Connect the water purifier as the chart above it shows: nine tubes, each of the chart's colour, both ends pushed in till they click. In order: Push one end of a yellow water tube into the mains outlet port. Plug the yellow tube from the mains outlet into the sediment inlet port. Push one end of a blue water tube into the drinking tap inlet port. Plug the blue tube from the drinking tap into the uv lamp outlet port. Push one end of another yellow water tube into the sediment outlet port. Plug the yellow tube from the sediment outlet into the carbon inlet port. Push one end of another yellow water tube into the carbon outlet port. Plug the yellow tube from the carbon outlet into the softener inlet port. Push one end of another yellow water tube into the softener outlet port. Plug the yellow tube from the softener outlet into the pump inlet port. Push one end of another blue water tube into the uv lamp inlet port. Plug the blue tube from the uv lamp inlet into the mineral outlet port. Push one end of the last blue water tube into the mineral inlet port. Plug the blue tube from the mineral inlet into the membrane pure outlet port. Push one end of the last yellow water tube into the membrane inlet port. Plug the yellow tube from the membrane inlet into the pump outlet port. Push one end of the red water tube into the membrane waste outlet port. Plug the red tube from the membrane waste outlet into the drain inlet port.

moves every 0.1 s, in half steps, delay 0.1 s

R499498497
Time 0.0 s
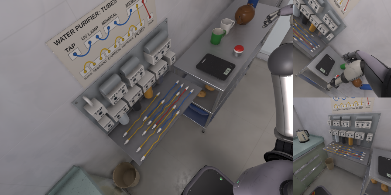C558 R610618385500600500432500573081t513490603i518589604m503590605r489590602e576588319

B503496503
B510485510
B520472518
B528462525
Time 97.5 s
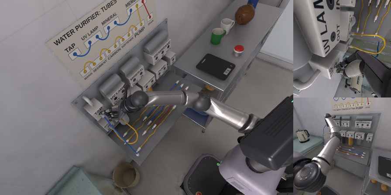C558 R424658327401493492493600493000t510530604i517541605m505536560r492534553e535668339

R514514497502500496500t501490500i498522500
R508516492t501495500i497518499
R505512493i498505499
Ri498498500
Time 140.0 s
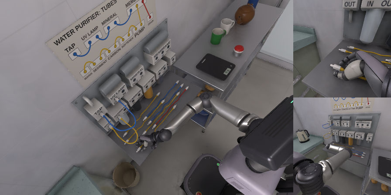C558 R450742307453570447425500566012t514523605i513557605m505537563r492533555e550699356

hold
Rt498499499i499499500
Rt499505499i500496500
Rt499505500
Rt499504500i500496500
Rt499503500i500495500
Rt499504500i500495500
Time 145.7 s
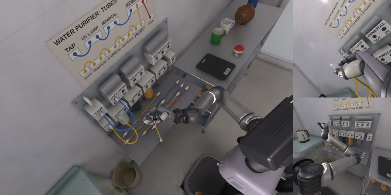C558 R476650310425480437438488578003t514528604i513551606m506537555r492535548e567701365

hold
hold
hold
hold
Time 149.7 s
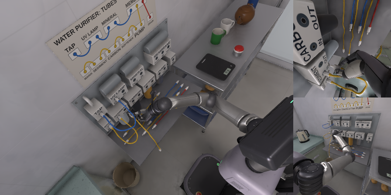C558 R448696341400498494499599490003t513528604i513550605m506538553r492536547e556703359

hold
hold
hold
R501498498
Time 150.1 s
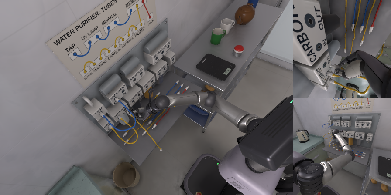C558 R447696341400498494499599489003t513529604i513551606m506538553r492536547e556702359

hold
R503496499
hold
hold
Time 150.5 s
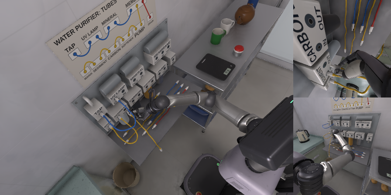C558 R447695341400498494499599489003t513529604i513551606m506538553r492536547e556702359

R501498498
hold
hold
hold
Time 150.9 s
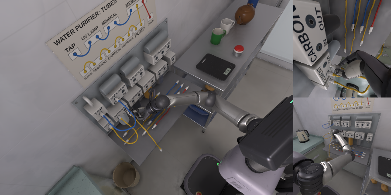C558 R447695342400498494499599489003t514529604i513551606m506538553r492536547e556702359

hold
hold
hold
R491498505
R484496513
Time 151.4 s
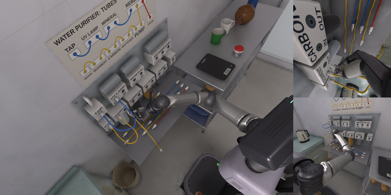C558 R447695342400498494499599489003t514529604i513551606m506538553r492536547e556702359

R478496517
R480496516
R486496512501500503500
R491496507504500506500
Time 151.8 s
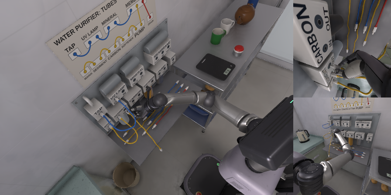C558 R443695345400498494499599490003t513529604i513551606m506538553r492536547e554701358

R496496505508500508500
R497496503508500508500
Rt502511497i502488496
R497496501503500503500t502512496i502486495
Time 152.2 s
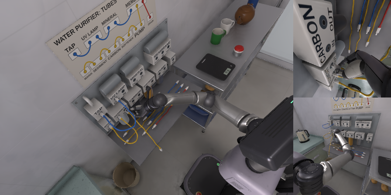C558 R443694345400495494495600493002t514529604i513551606m506538553r492536547e554701358

Rt502514495i503484494
Rt502516495i503482493
Rt503517494i504480492
Rt502518493i504479491
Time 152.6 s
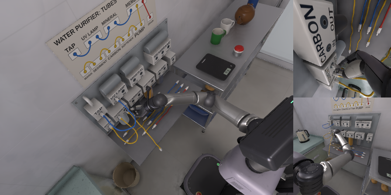C558 R443694345400494494495600493002t514530604i513551606m506538553r492536547e554701358

hold
hold
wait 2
R494498504
R488498508t503526487i506471484
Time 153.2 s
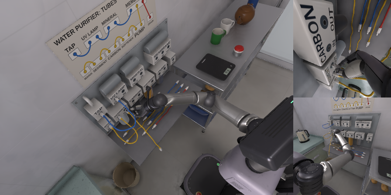C558 R443694345400494494495600493001t514530604i513551606m506538553r492536547e554701358

R485496511t505531483i508466480
R484494513i508466479
R487494516t505531483
R486494518
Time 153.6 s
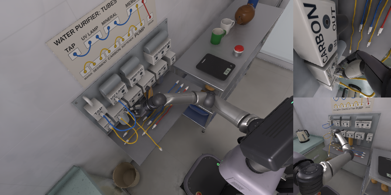C558 R442694346400494493495600493000t513531604i513551606m506538553r492536547e553701358

R484494517
R484494517
R486492514
R486492514
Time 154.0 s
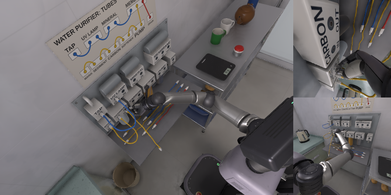C558 R441694347400495493495600493000t512532603i513551606m506538553r492536547e553700358

hold
R485492509
R493496501
R498500495
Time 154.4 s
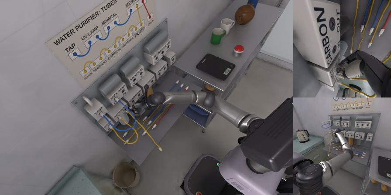C558 R441694348400495493495600493000t511533603i513553606m506538553r492536547e553700358

R501500492
R502500490t506530483
R501500492
hold
